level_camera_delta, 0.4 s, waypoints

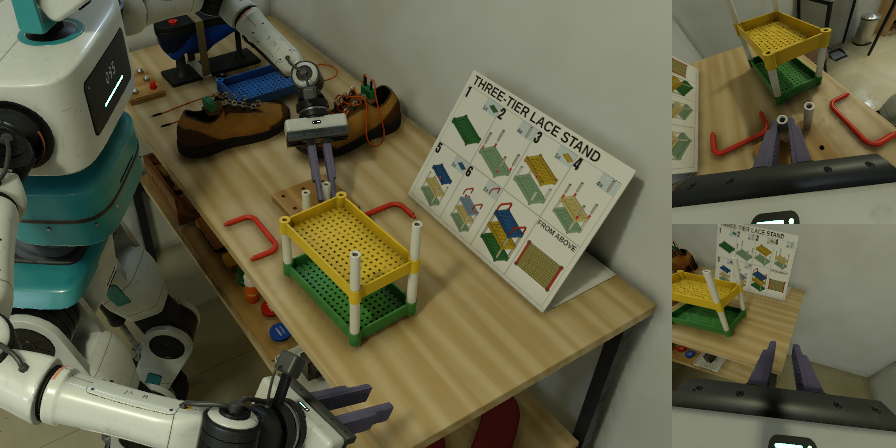R 41 818 596, 64 53 57, 66 0 -75, 30. L -27 916 1187, 16 63 -76, -98 1 -20, 15. Camera 979, -1 64 77, 100 1 0

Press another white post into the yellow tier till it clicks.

R500500500 L499464494500500500485
